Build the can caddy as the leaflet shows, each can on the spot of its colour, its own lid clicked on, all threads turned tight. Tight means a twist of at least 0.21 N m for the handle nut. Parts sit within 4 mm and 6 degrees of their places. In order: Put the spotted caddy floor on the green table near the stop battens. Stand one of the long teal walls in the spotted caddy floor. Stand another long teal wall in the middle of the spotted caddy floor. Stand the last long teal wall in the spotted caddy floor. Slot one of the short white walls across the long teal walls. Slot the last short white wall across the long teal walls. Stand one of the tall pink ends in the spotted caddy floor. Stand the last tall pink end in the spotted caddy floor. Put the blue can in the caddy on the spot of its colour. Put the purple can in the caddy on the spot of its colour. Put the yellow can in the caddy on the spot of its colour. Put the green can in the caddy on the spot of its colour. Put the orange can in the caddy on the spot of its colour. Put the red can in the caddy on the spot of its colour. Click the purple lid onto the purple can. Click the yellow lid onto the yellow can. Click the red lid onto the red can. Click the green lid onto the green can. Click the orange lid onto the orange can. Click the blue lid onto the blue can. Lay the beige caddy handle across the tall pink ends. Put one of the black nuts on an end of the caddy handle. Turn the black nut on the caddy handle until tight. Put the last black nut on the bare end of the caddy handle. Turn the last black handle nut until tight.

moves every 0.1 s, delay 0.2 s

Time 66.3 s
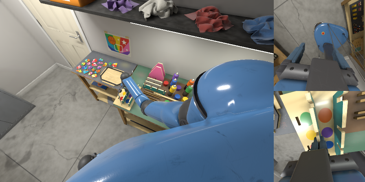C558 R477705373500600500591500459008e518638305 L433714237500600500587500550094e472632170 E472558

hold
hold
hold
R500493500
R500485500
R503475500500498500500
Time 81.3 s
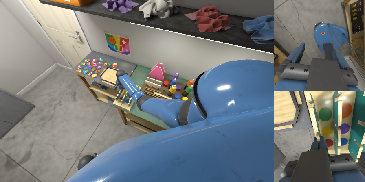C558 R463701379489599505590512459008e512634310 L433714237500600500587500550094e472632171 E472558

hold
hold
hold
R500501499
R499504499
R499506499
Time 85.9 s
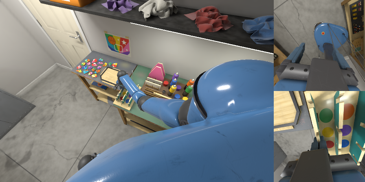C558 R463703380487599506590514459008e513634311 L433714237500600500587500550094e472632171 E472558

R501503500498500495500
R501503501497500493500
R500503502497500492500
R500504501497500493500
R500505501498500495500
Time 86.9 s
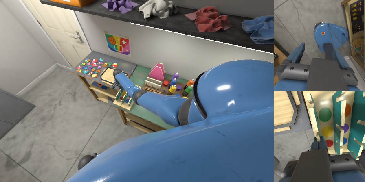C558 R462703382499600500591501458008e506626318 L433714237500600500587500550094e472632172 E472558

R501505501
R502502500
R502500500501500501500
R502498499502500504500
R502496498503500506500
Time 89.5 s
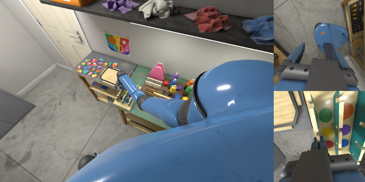C558 R463703381490599505590511458008e512633311 L433714237500600500587500550094e472632171 E472558

R499504500498499494500
R499506500
R500508499500500498500
R500509499
hold
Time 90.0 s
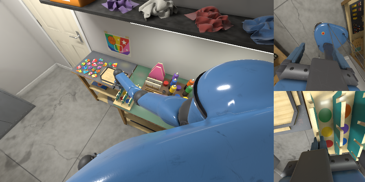C558 R462703381499600500591501459008e507627317 L433714237500600500587500550094e472632171 E472558

hold
hold
R500506499
R500503499
R500502499
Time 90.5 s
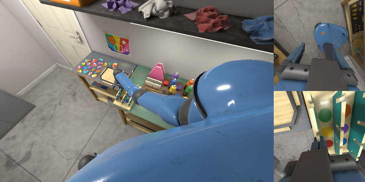C558 R462703382499600500591501458008e506626318 L433714237500600500587500550094e471632171 E472558

hold
R500502498
hold
hold
R500503498
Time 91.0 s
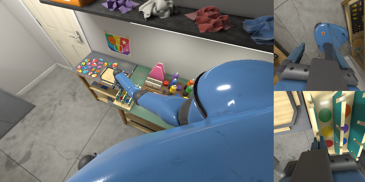C558 R462702381499600500591500458008e507627316 L433714237500600500587500550094e472632170 E472558

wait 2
R501502498500500501500
R501499498501500503500
R501496499502500504500
R501496499503500506500
R502498498504500508500
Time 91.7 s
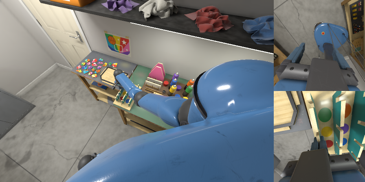C558 R463703380497600501591503458008e508629314 L434714236500600500587500550094e472632170 E472558

R502500498503500506500
R501502499501500503500
R500504501
R501503502
R501501503
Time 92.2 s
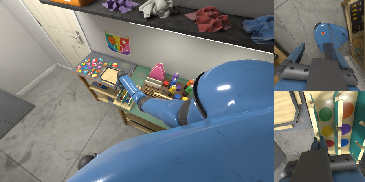C558 R463702380487599506590514459008e513634310 L433714237500600500587500550094e472632171 E472558

R502501503
R503502503
R504502502
R504502500500500499500
R504502499498500496500
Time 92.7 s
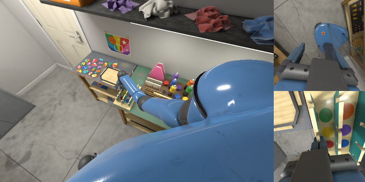C558 R464703381487599506590514459008e514634311 L433714237500600500587500550094e472632171 E472558

R502502499497500494500
R500502500497500493500
R498501501497500493500
R497501500497500494500
R497501500498500496500
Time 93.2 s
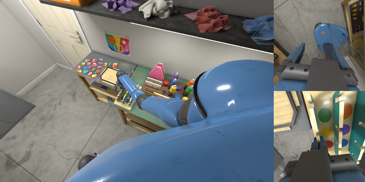C558 R464703380495600502591506459008e509630314 L433714236500600500587500550094e472632170 E472558

R497502500
R497502500
R498502500
R498501500
hold
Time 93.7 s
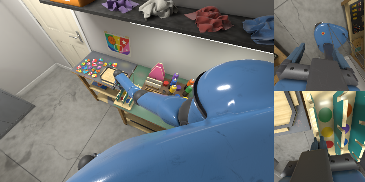C558 R463705381500600500591500459008e506626317 L433714237500600500587500550094e472632170 E472558

hold
R499500500500500500500
hold
hold
hold
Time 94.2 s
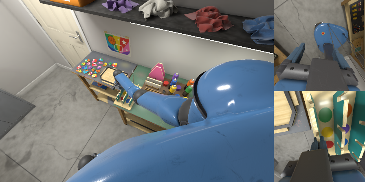C558 R463705381501600499591499459008e506626317 L433714237500600500587500550094e472632170 E472558

R499500500500500501512
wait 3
R500500500500500500500
hold
R500497500
R499489499
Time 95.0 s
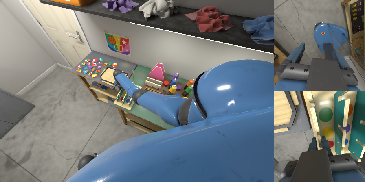C558 R463705381500600499591499459020e506626317 L433714237500600500587500550094e472632170 E472558

R500481499500501501500
R506475499500502501500
R515474498500504500500
R526481497500510500500
R534490497500515500509
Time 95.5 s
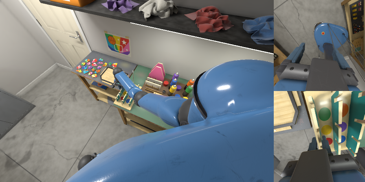C558 R464695380499600500590501457020e510630314 L434714236500600500587500550094e472632170 E472558

R534496497500518499500
R531498497500519499500
R529499498500518500500
R529500499500518500500
R529500500499519500500
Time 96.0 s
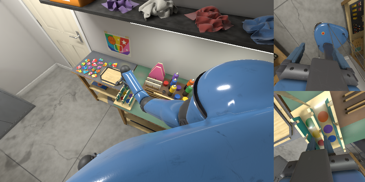C558 R481691378500600500573501431029e520637307 L433714237500600500587500550094e472632170 E472558

R529499501500519500500
R529499503500518499500
R528500505500518499500
R528500507500518500500
R527499508500518500500
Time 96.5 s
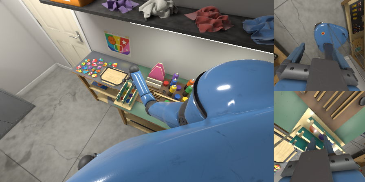C558 R496691379500600500547500412029e525640305 L433714237500600500587500550094e472632170 E472558

R526499510500518500500
R526499512500519500500
R526499513500519499500
R525499514500518499500
R524499516500518500500
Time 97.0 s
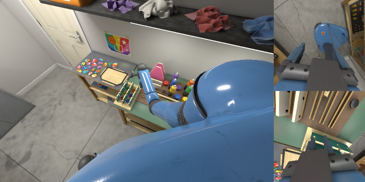C558 R511691384499600500513500401029e531640307 L433714237500600500587500550094e472632170 E472558

R523499517500518500500
R523500517500518500500
R524502519501518500500
R526507520500516499500
R525512519500513499500
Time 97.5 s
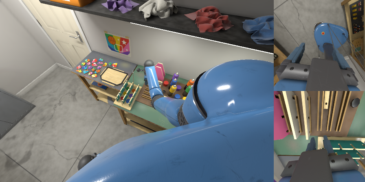C558 R525690393500600500477500403029e535636314 L433714237500600500587500550094e472632170 E472558

R516515513501507500500
R507514506501502500500
R503507501
R500501500500500500500
hold
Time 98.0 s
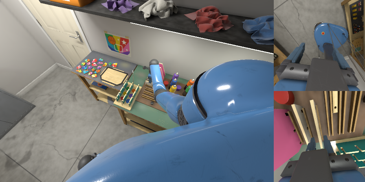C558 R535697400500600500458500409029e538631321 L433714236500600500587500550094e472632170 E472558

hold
R499508500
R499517499
R499519499
R500517500
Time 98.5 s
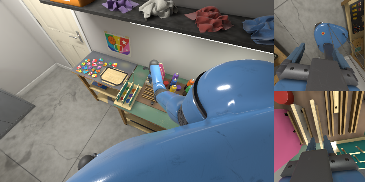C558 R535699401500600500458500409029e539631322 L433714237500600500587500550094e472632170 E472558

R500510500
R500503499
hold
R500500500500500500471
R500500500
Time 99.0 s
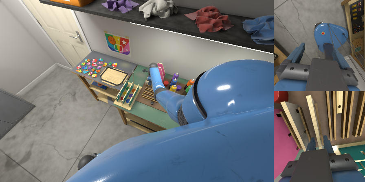C558 R535706401500600500458500409029e538630323 L433714236500600500587500550094e472632170 E472558

hold
hold
hold
hold
hold
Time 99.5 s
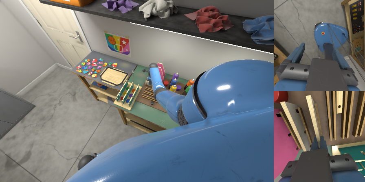C558 R535706401500600500458500409008e538630323 L433714237500600500587500550094e472632170 E472558

hold
R500492500
R500483500
R498474499
R495468497
R485465494
R474466490
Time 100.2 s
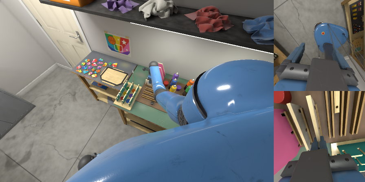C558 R535699400500600500458500409008e538631321 L433714236500600500587500550094e472632170 E472558

R464473487
R458480486500500500500
R456487484
R455492483
R455495482
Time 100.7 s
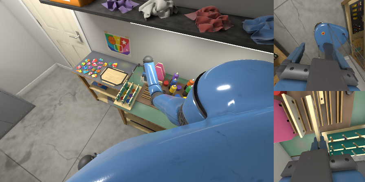C558 R519683395500600501459501409008e532634317 L433714237500600500587500550094e472632170 E472558

R455498481
R456501479
R456502478
R457503477
R458504476
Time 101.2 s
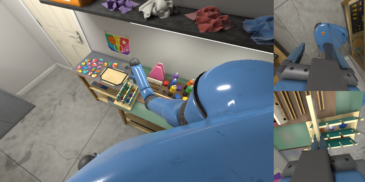C558 R494681385500600500459500409008e523636311 L433714236500600500587500550094e472632170 E472558

R463505477
R469505479
R477504484
R486503490
R494502495
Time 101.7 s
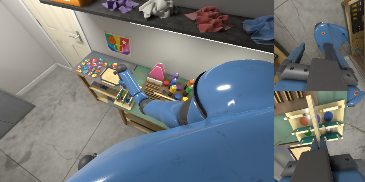C558 R471684371500600500459500409008e514637305 L433714237500600500587500550094e472632170 E472558

hold
R500499500
hold
hold
hold
R500503500
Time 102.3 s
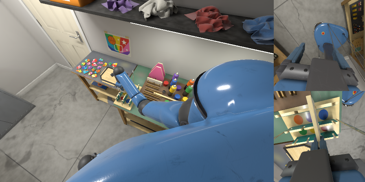C558 R468685369500600500459500409008e514637305 L433714236500600500587500550094e472632170 E472558

R500506500
R501510500
R501513499
R500517500
R500519500
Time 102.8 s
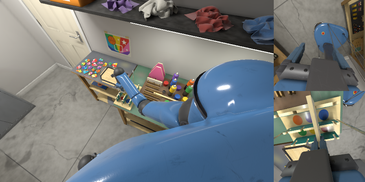C558 R468689369500600500459500409008e514637304 L433714236500600500587500550094e472632170 E472558

R500516500
R500511500
R500508500
R500506500
hold
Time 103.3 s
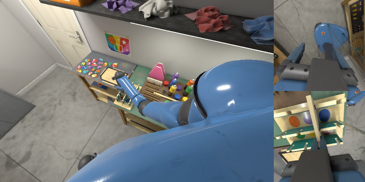C558 R468697369500600500459500409008e514637304 L433714236500600500587500550094e472632170 E472558

R500500500
hold
hold
R500506500
R500512500
R500513500
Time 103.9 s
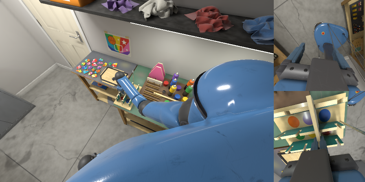C558 R468698369500600500459500409008e514637304 L433714237500600500587500550094e472632170 E472558

R500511500
R501508499
R501505499500500499512
hold
R500501500
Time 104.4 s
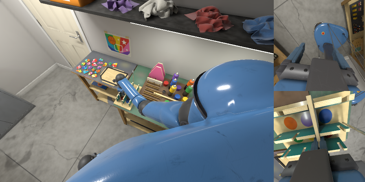C558 R468705369500600500458500409008e514637304 L433714236500600500587500550094e472632170 E472558

hold
hold
hold
hold
hold
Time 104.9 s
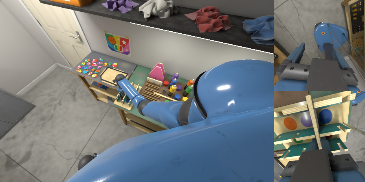C558 R468705369501600500459500409020e514637304 L433714236500600500587500550094e472632170 E472558

hold
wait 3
R501491500
R502481500
R506475500
R512473500
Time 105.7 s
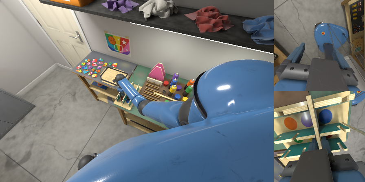C558 R468702369501600500459500409020e514637304 L433714236500600500587500550094e472632170 E472558

R526481502
R541491504
R549498505
R551502506
R552503508
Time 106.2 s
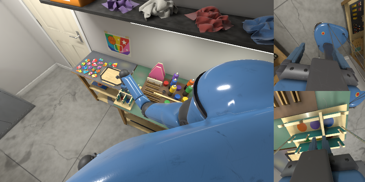C558 R483692371500600500459501409020e523641301 L434714237500600500587500550094e472632170 E472558

R551503510500500500500
R549503513
R548503516
R547503520
R546503524
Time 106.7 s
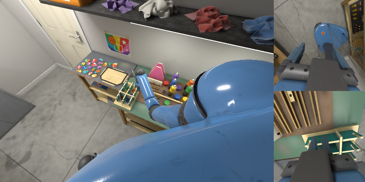C558 R508694375500600500459500409020e531643299 L433714237500600500587500550094e472632170 E472558

R544503527
R542503529
R541503532
R539502533
R535502531
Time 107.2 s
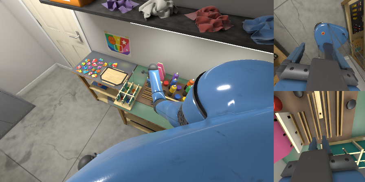C558 R534696389500600500459500409020e538639309 L433714237500600500587500550094e472632170 E472558

R531502528
R523501521
R515500513
R507499506
hold
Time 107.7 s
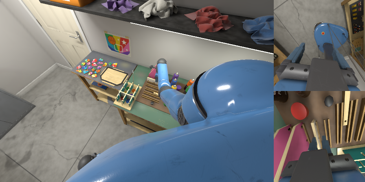C558 R552697404500600500458500409020e546628325 L433714236500600500587500550094e472632170 E472558

hold
hold
hold
hold
R499509500
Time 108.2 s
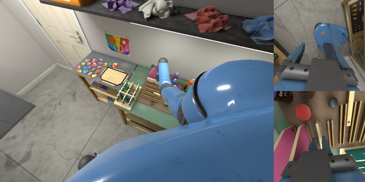C558 R554697406500600500459500409020e547626327 L433714237500600500587500550094e472632170 E472558

R498518499
R499519500
R500517500
R500510500
R500503500
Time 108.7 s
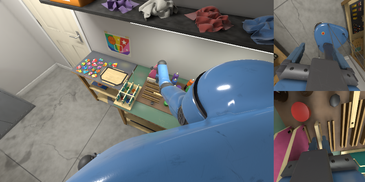C558 R554704406500600500458500409020e547625329 L433714237500600500587500550094e472632170 E472558

hold
R500500500500500501480
hold
R500500500500500500500
hold
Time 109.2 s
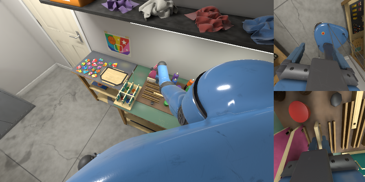C558 R554706406500600500458500409020e547624330 L433714237500600500587500550094e472632170 E472558

hold
hold
hold
hold
R500491500
R499483499
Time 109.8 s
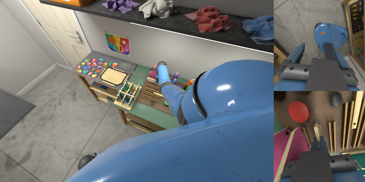C558 R554706406500600500459500409008e547624330 L433714237500600500587500550094e472632170 E472558

R497476497
R494473493501500500500
R485475485504500500500
R476479476506500500500
R470484470508500500500
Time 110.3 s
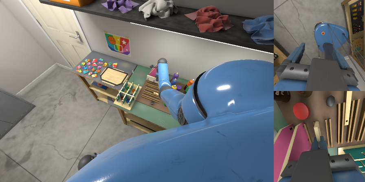C558 R550694402500600503459503409008e544631321 L433714236500600500587500550094e472632170 E472558

R466488469508500501500
R463490469506500501500
R460490472503500501500
R458490477501499502500
R456490481499499502500
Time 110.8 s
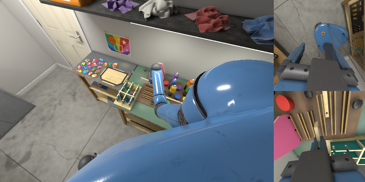C558 R531686387499599516458514410008e538644299 L433714237500600500587500550094e472632171 E472558

R454490486497500502500
R453490490496500501500
R452490493494500500500
R452491496492500499500
R457497498492500498500
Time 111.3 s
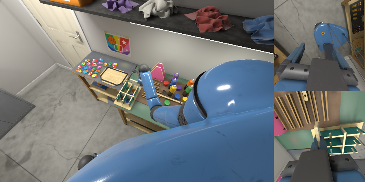C558 R505681379498599510459508409008e530643300 L433714237500600500587500550094e472632170 E472558

R464505498494500498500
R476510499497500500500
R489512500499500501500
R498508499
R500502499500500500500
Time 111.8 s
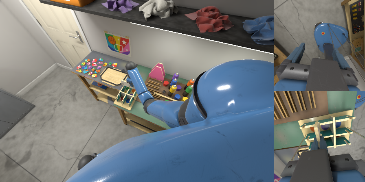C558 R489683378500600500459500409008e522638307 L434714236500600500587500550094e472632170 E472558

hold
hold
R500503501
R500507501
R501510500
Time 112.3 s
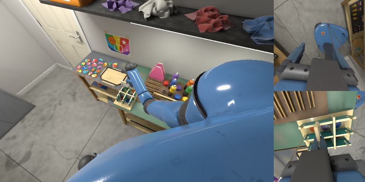C558 R488685378500600500459500409008e522638307 L433714237500600500587500550094e472632170 E472558

R501513500
R500517499
R500519500
R500517500
R500512500
